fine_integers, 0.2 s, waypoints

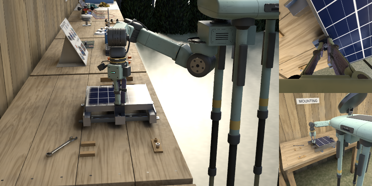R 604 206 108, 0 0 -100, -47 -88 0, 11. Base. Camera 653 1662 599, -8 -95 -31, -100 9 -1
60442,20579,10768,30468,-7555,-52,1060,0,0,0

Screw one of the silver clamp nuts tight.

60327,20633,10803,26572,-16732,-60,61,0,50,1
